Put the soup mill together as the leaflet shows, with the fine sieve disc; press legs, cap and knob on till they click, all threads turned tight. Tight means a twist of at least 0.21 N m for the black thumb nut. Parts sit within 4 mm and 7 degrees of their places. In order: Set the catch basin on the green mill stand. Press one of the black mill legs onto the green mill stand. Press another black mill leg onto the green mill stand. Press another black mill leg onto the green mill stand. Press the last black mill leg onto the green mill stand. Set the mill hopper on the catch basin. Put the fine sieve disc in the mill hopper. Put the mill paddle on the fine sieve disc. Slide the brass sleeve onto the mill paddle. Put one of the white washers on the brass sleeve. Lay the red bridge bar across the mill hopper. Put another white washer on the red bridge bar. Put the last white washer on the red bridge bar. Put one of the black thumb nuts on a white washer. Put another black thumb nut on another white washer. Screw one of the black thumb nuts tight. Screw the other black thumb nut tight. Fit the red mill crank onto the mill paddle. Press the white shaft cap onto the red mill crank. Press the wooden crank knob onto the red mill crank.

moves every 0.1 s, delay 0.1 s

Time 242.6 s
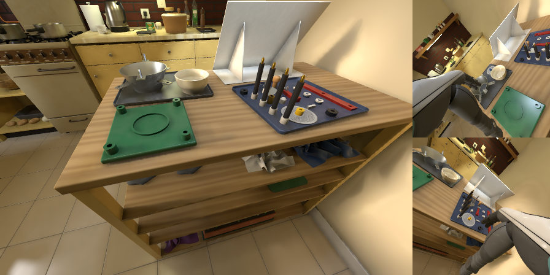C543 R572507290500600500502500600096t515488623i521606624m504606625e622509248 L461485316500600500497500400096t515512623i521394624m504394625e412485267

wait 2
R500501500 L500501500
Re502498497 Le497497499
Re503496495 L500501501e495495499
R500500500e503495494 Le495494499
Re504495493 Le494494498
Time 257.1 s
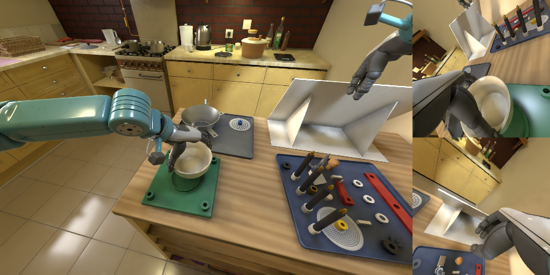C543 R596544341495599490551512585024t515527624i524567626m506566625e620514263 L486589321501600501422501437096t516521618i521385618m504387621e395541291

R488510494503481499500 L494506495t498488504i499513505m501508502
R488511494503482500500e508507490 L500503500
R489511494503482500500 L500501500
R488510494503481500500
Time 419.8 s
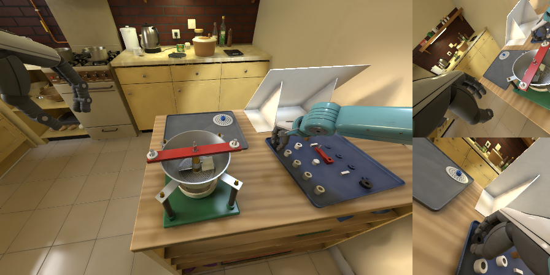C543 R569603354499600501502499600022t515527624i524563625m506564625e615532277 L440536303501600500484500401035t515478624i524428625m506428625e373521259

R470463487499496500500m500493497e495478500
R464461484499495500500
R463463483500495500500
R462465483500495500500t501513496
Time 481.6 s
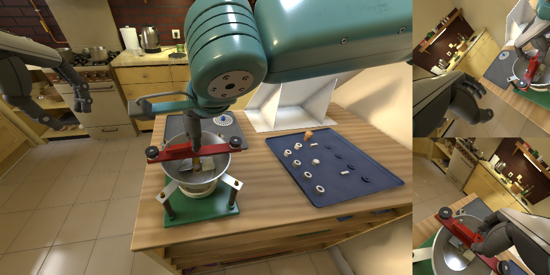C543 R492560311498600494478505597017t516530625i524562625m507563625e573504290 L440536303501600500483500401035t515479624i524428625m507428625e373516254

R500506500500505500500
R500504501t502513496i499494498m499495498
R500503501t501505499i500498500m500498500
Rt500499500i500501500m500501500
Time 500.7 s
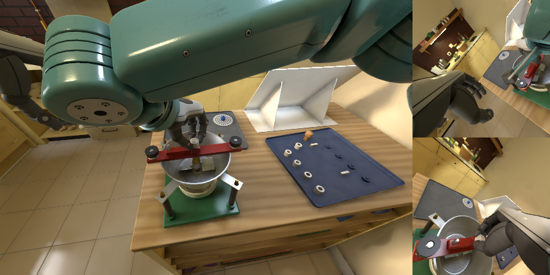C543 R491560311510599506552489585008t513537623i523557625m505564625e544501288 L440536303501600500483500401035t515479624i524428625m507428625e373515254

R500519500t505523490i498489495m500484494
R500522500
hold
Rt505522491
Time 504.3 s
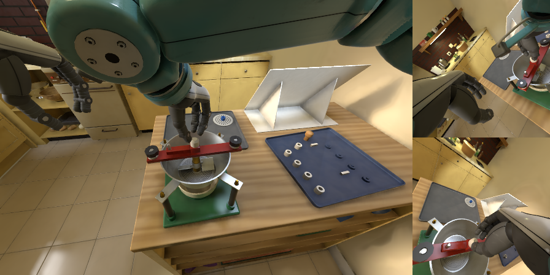C543 R491553311500600500553500585015t515532625i524562625m506562625e551500288 L440536303501600500483500401035t515479624i524428625m507428625e373515254

Rt500505500i500495500m500495500
Rt500505500i500495500m500495500
Rt500505500i500495500m500495500
Rt500505500i500495500m500495500
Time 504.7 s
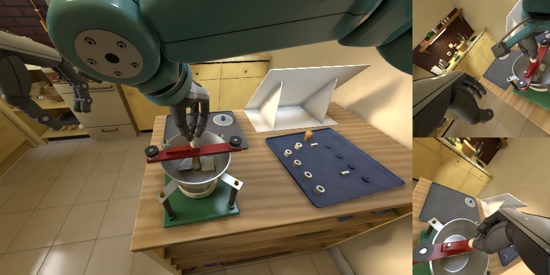C543 R491553311500600500553500585003t515538625i524556626m506556625e551500288 L440536303501600500483500401035t515479624i524428625m507428625e373515254

Rt500502500i500498500m501500500
Rt500508498i499496499m500497499
Rt501516494i498492497m499492497
Rt503524489i497488495m499488494
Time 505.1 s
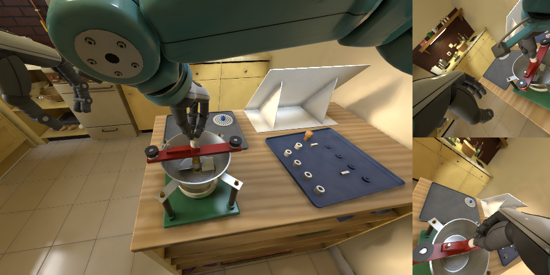C543 R491553311500600500553500585000t515543624i524552625m506553625e551500288 L440536303501600500483500401035t515479624i524428625m507428625e373515254

Rt502518492i497491496m499491495
Rt501510496i498495498m499496498
R500501500t500500499i500499500m499500500
R501502500t500499500i501499500
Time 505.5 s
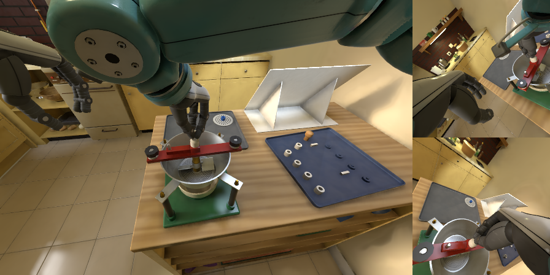C543 R491553311500600500553500585000t515545623i523552625m506551625e551500288 L440536303501600500483500401035t515479624i524428625m507428625e373515254

R502504500m500501500
R502505500
R500506500m500499500
R500507499i499499499
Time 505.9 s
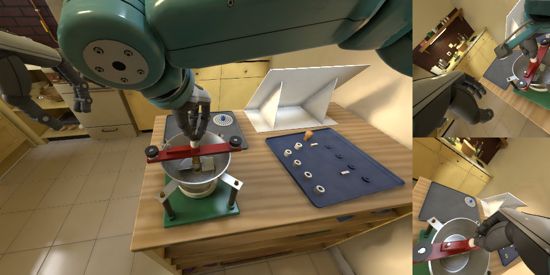C543 R492555311499600500553500585000t515543624i525551626m506551624e551500289 L440536303501600500483500401035t515479624i524428625m507428625e373515254

R500510499t501505498i499497499m500499500
R500513500
R499514500t501506498i499497499m501499500
R500514500
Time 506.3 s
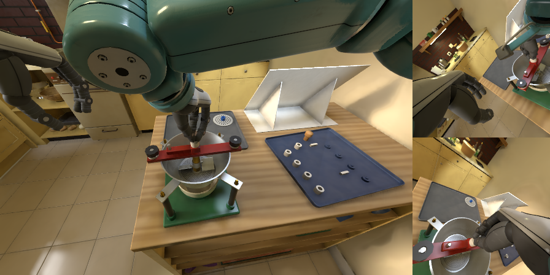C543 R492555311499600501553500585000t515543624i524551625m506549623e551501289 L440536304501600500483500401035t515479624i524428625m507428625e373516254

R500515500
hold
R500515501
hold
hold
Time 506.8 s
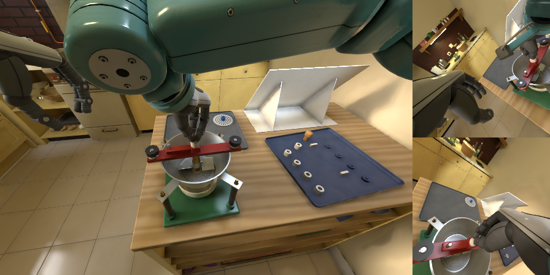C542 R492555312499600501553500585000t515543623i524551625m506549623e551501290 L440536304500600500483500401035t515479624i524428625m507428625e373516254

R500506501
R500498501i499497499m500500501
R500497501t500499500i500502500m500505502
Rt500489501i501511501m501513502
R500499499t499482501i500515501m501518501
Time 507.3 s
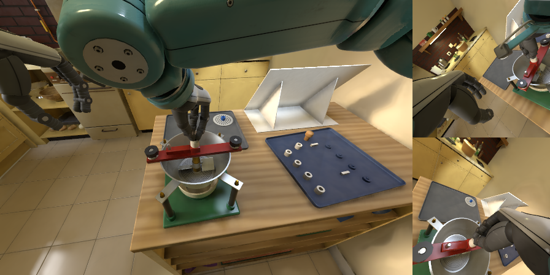C543 R492554311500600500553500585000t516543623i524552625m506551624e551500289 L440536303501600500483500401035t515479624i524428625m507428625e373515254

Rt500483501i500515500m500515501
Rt500490500i499510499m499508500
hold
hold
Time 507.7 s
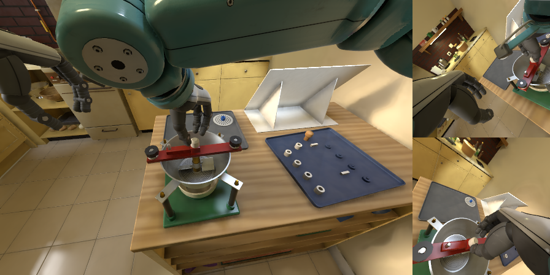C543 R492554311500600500553500585028t515525625i524568625m507569626e551500289 L440536303501600500483500401035t515479624i524428625m507428625e373515254

hold
hold
R500501500
R500506500
R500511500
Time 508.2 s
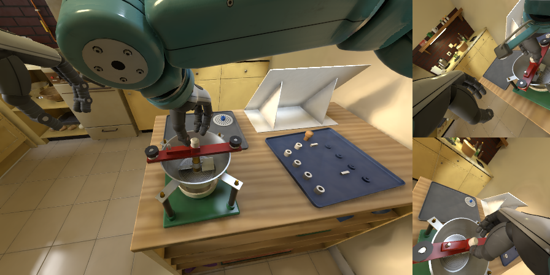C543 R492555311500600500553500585031t515524624i524570625m506570625e551500289 L440536303501600500483500401035t515479624i524428625m507428625e373515254

R500510500e500501501
R500507500
hold
hold
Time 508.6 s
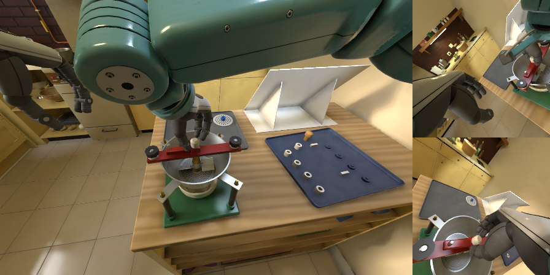C543 R492559311500600500553500585031t515524624i524570625m506570625e551502290 L440536304501600500483500401035t515479624i524428625m507428625e373516254

hold
Rt500506500i500496500m500495500
hold
Ri500496500m500495500
Rt500504500i500496500m500495500
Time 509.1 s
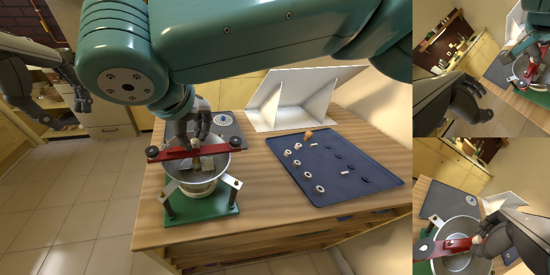C543 R492559311500600500553500585024t515528624i524567625m506566625e551502290 L440536304501600500483500401035t515479624i524428625m507428625e373516254

Rt500504500i500496500m500495500
Ri500496500m500495500
Rt500499500i500496501m500499500
Ri500496500
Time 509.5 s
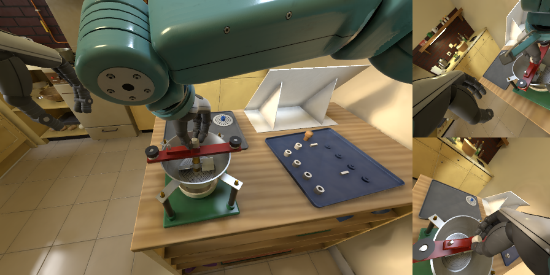C543 R492559311500600500553500585016t516531625i524563625m506561626e551502290 L440536304501600500483500401035t515479624i524428625m507428625e373516254

Ri500495500
Ri500494500
Rt500505499i499498499m500497499
Rt501512497i499496498m500494498
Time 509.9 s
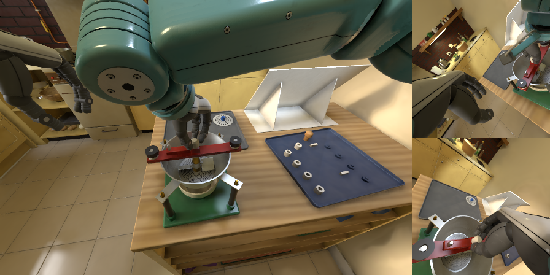C543 R492559311500600500553500585015t515530625i524558626m506561626e551502290 L440536304501600500483500401035t515479624i524428625m507428625e373516254

Ri499497498m500495498
Rt501511497i499496498m500495498
Rt501512496i499495498m500494497
Rt501514496i499493498m499493497
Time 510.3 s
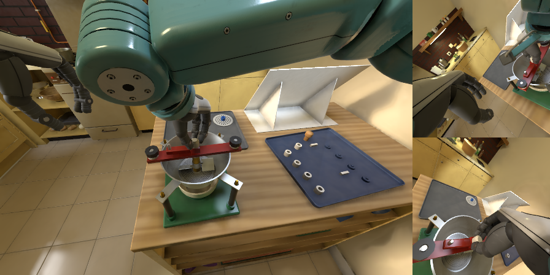C543 R492559311500600500553500585012t516532624i524558625m506560625e551502290 L440536304501600500483500401035t515479624i524428625m507428625e373516254

hold
hold
Rm500493497
R500499500
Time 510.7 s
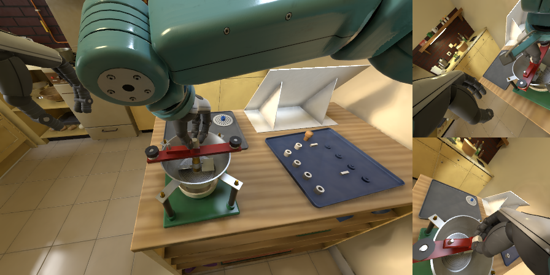C543 R492559311500600500553500585011t516533624i524558625m506560625e551502290 L440536304501600500483500401035t515479624i524428625m507428625e373516254

R500498500
R500496500
R500495500
R500495500t501515495i498493497
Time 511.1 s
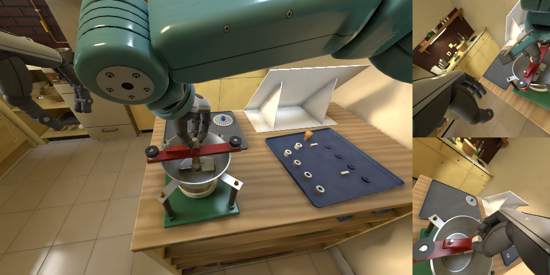C543 R492558311500600500552500585012t516532624i524558625m506560625e551501289 L440536304501600500483500401035t515479624i524428625m507428625e373516254

R500496500500500500500t501517494i498492497m500492496
Rt501519493i498491496m500491495
Rt501520493i498490496m499490495
Rt501519493
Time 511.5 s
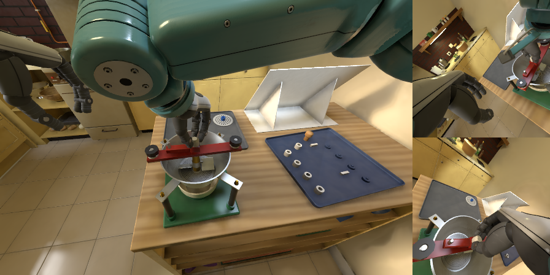C543 R492558311500600500552500585011t516533624i524558625m507560625e551501289 L440536303501600500483500401035t515479624i524428625m507428625e373516254

hold
hold
hold
R500500500t502518494i498491497m500491496
R500503500t501516494i498492497
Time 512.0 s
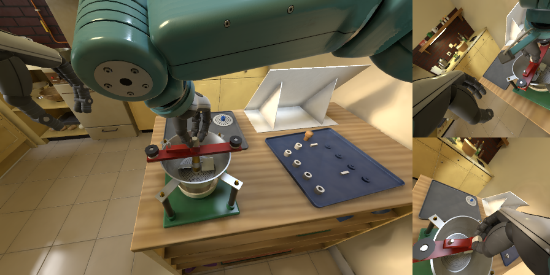C543 R492558311500600500552500585011t515533624i524558625m506560625e551501289 L440536303501600500483500401035t515479624i524428625m507428625e373515254

R500503499
Rt501512497i499494498m500494498
R500501500t500504499i500498499m500498499
Rt500499500i500501500m500501500
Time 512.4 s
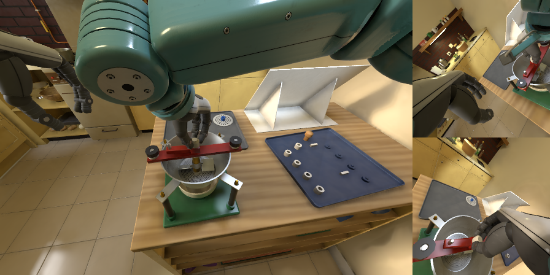C543 R492559311500600500553500585011t515533624i524558625m506560625e551502290 L440536304501600500483500401035t515479624i524428625m507428625e373516254

Rt500499500i500502500m500501500
Rt500499500i500502500m500502500
Rt500498500i500502500m500502500
Rt500495500i500507500m500506500
Rt500495500i500507500
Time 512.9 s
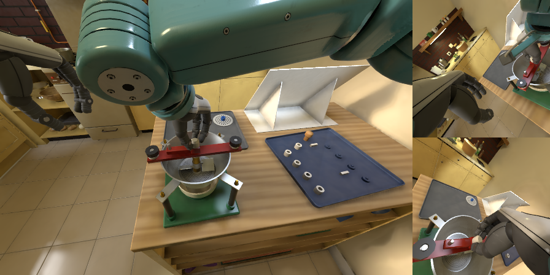C543 R492559311500600500552500585018t515530624i524561625m506563625e551502290 L440536304501600500483500401035t515479624i524428625m507428625e373516254

Rt500497500
hold
hold
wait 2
R501489500t500496500i500504500m500504500
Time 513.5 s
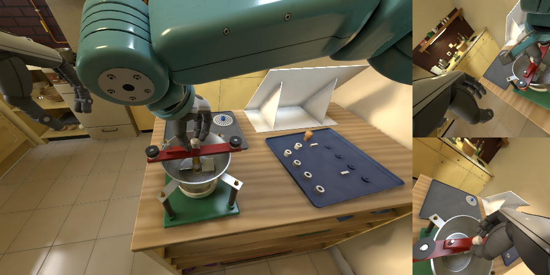C543 R492559311500600500552500585027t515526624i524568625m506568625e551502290 L440536304501600500483500401035t515479624i524428625m507428625e373516254

R505479502e506485490
R521479509e521481488
R537486517e536490494
R547495522e545500499
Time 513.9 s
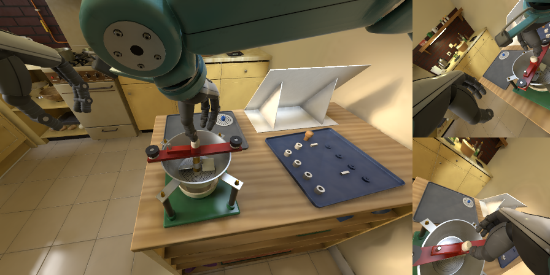C543 R498552314500600500552500585034t515522624i524571625m506571625e555497287 L440536303501600500483500401035t515479624i524428625m507428625e373516254

R548504523e546506500
R547509522e544509499
R547510521e542511497
R547512521e540512495
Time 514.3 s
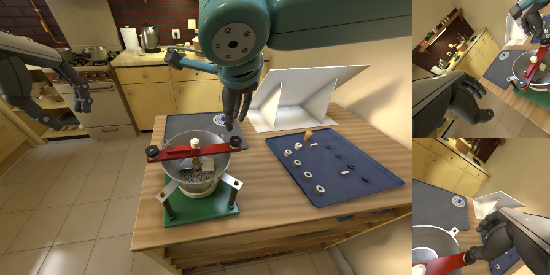C543 R518553324499600500552501585035t515522624i524572625m506572625e574499286 L440536303501600500483500401035t515479624i524428625m507428625e373516254

R547514521
R547515521
R546516521
R546517522
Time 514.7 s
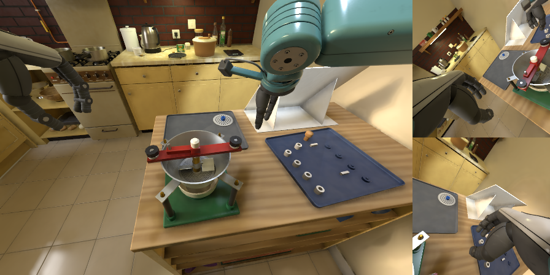C543 R538559333499600500552501585035t515522624i524572625m506572625e591505284 L440536303501600500483500401035t515479624i524428625m507428625e373516254

R546517522
R545518521
R545519520
R545519520
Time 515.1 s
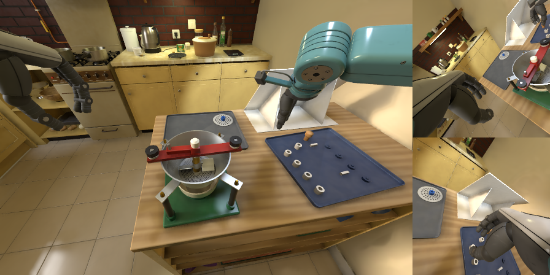C543 R558567342499600499552501585035t515522624i524572625m506572625e604514280 L440536303501600500483500401035t515479624i524428625m507428625e373516254

R545519521
R545520521
R545520520
R545521520e510512493
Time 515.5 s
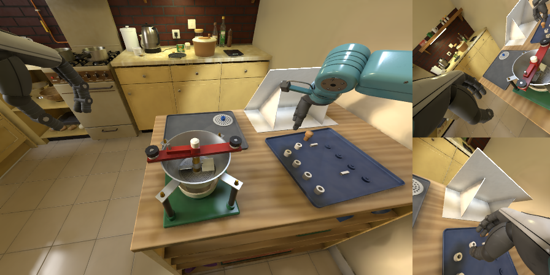C543 R577575351499600499552501585035t515522624i524572625m506572625e613522276 L440536303501600500483500401035t515479624i524428625m507428625e373516254

R544521520
R543521521
R543521520
R538518517
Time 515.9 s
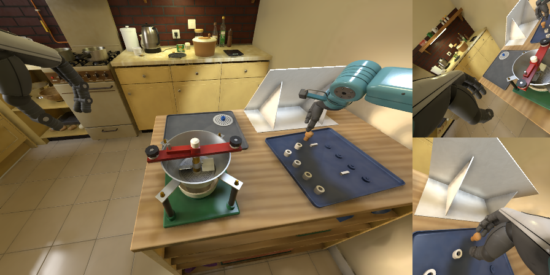C543 R596584360499600499552501585035t515522624i524572625m506572625e616527274 L440536303501600500483500401035t515479624i524428625m507428625e373515254

R530515513
R518509509
R508504505
R503501502
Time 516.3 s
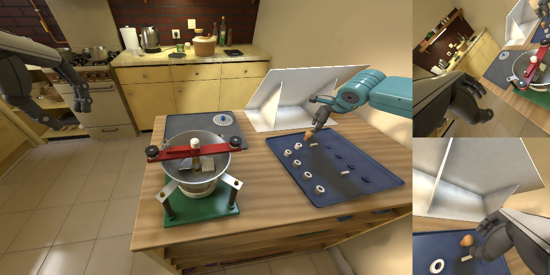C543 R607590365499600500552501585035t515522624i524572625m506572625e617532275 L440536303501600500483500401035t515479624i524428625m507428625e373515254

R501501500
hold
hold
hold
R498510504e496501505
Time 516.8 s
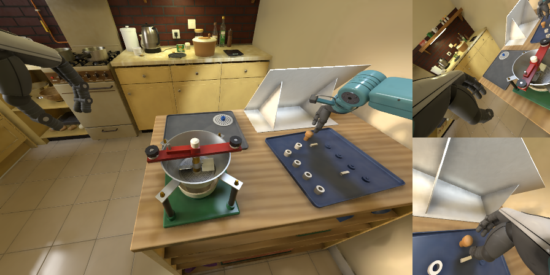C543 R607590365499600500552500585035t515522624i524572625m506572625e617532275 L440536303501600500483500401035t515479624i524428625m507428625e373515254

R496520507500499499500t500504500i500498500m500497500e493504509
R497525506t500506500i500496500m500495500
R499522503i500496500m500495500
R500514500t500505500i500495500m500495500
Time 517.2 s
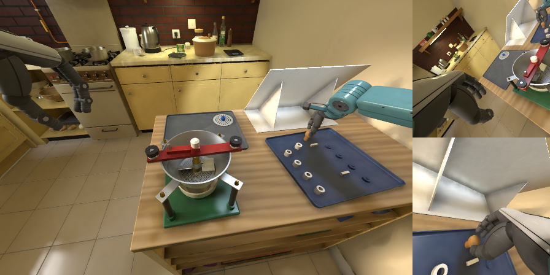C543 R606598367500600500552500586028t515526624i524569625m506568625e615534277 L440536303501600500483500401035t515479624i524428625m507428625e373515254

Rt500504500i500495500m500495500
Rt500499500i500495500m500499500
Rt500501500i499500500m500499500
R500501500t501508498i499498499m500496498
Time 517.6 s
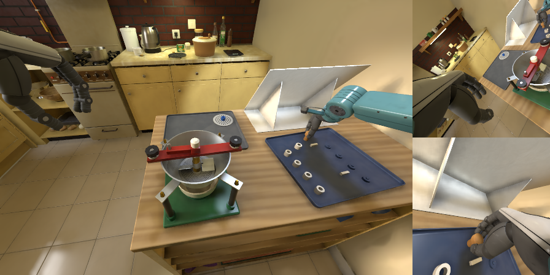C543 R606600367500600500552500586023t515527625i524564626m506565626e615536278 L440536303501600500483500401035t515479624i524428625m507428625e373515254

Rt502515496i499495498m500493497
Rt501517495i499493498m500492497
Ri499493498m500492497
R496496499
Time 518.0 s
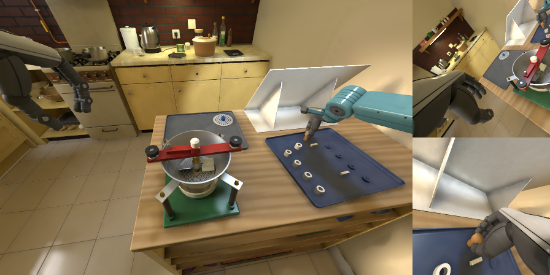C543 R606601367500600500552500586020t515530624i524564625m506564625e615536278 L440536303501600500483500401035t515479624i524428625m507428625e373515254

R490488496500499500500t501516495
R479479491500497500500i499492498m499491497
R467474485499495500500t501517495
R459473482499494500500e501483495
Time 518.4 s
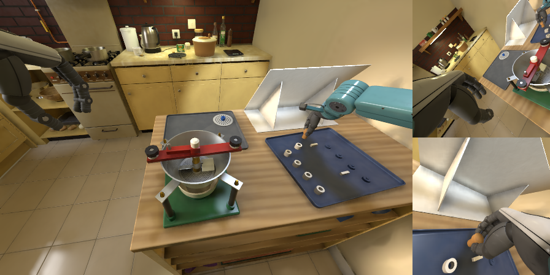C543 R600594365500600500549500587020t515530624i524564625m506564625e615534277 L440536303500600500483500401035t515479624i524428625m507428625e373515254

R456473481500494500500e498482498
R455474480500494500500
R454474480499494500500
R454475480499494500500
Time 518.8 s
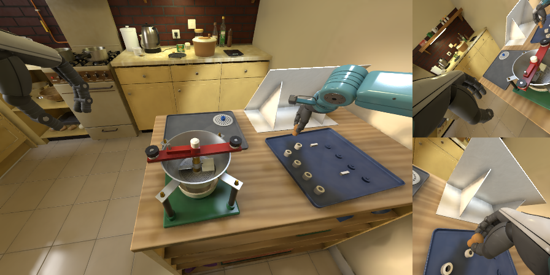C543 R581583356501600500541499591019t515530624i524564625m506564625e615527275 L440536303500600500483500401035t515479624i524428625m507428625e373515254

R454475480499494500500
R455476480499494500500e487481506
R454475480499494500500
R454476480499494500500
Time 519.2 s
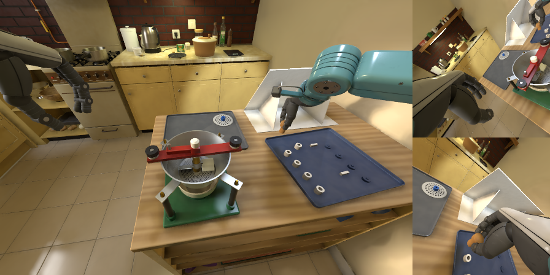C543 R562573347501600500533500594019t515530624i524564625m506564625e611521277 L440536304500600500483500401035t515479624i524428625m507428625e373516254

R454477480499494500500
R454477480500494500500e477481509
R453478479500494500500e474480509
R453478479499494500500e472481509
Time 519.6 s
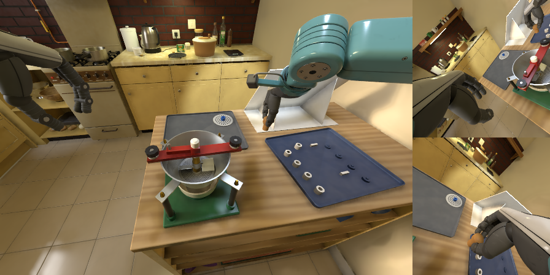C543 R542562338502600500524500597019t515530624i524564625m506564625e602513281 L440536303500600500483500401035t515479624i524428625m507428625e373515254

R453479480499494500500e470481508
R452480480500494500500
R452480479500494500500
R452480479500494500500
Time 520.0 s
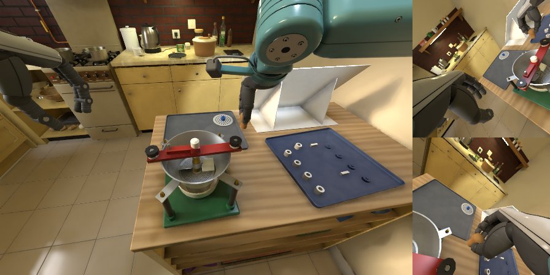C543 R521554329503600499516500599019t515530624i524564625m506564625e589504285 L440536303500600500483500401035t515479624i524428625m507428625e373515254

R452482479500494500500e462483502
R452484479499494500500
R451485478499494500500
R451488478500495500500
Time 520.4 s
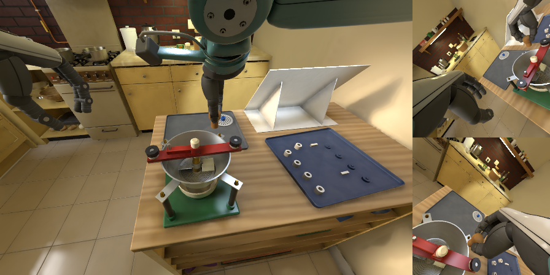C543 R501546320503600499507501600019t515530624i524564625m506564625e573498286 L440536304500600500483500401035t515479624i524428625m507428625e373515254

R450492478500496501500
R455500480e459494495
R464510484500499500500e466499496
R477513490
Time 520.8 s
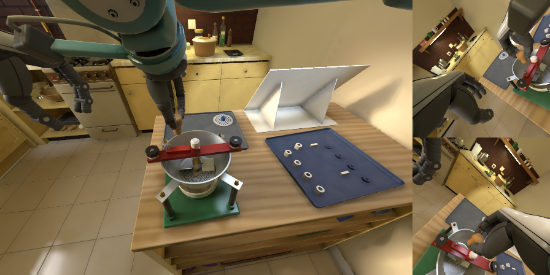C543 R481544311503600499502501600019t515530624i524564625m506564625e555495285 L440536304500600500483500401035t515479624i524428625m507428625e373515254

R490510496
R498505500
hold
hold
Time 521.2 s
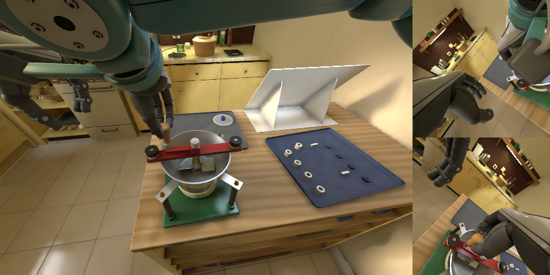C543 R477548309503600499502501600019t515530624i524564625m506564625e548495285 L440536303500600500483500401035t515479624i524428625m507428625e373515254

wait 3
R501502501
R502505502
R502507501
R501507500
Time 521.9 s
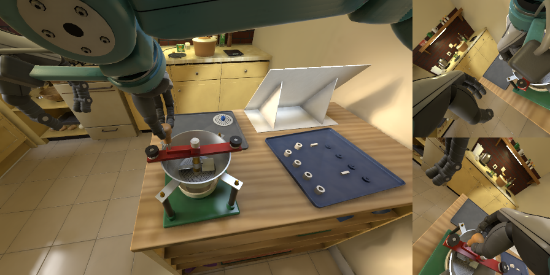C543 R477549310503600499502501600019t515530624i524564625m506564625e549496285 L440536303501600500483500401035t515479624i524428625m507428625e373515254

R500506500
R500504500
hold
Rt500517495
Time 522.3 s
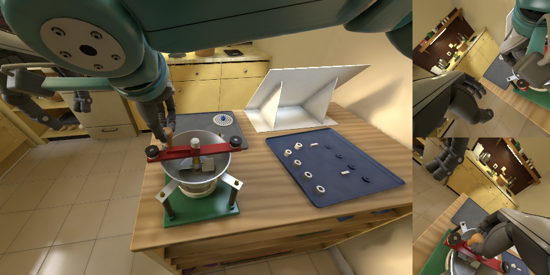C543 R477551310503600499502501600019t515530624i524564625m506564625e549497286 L440536303501600500483500401035t515479624i524428625m507428625e373515254

hold
hold
R500503500t502527490i498487496m500486494
R500506500t504536483i497482493m500481491
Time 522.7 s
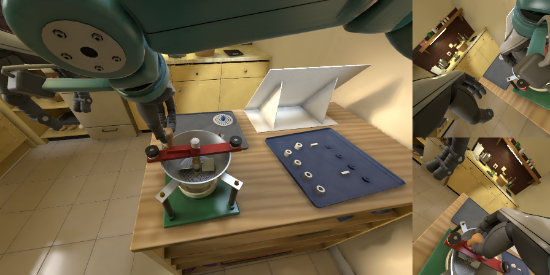C543 R477551310503600499502501600019t514530624i524564625m506564626e549497286 L440536303501600500483500401035t515479624i524428625m507428625e373515254

R500507500t504537482i497482493m500480490
R500506500t505538482i497481493m499479490
R500507500
R500508500
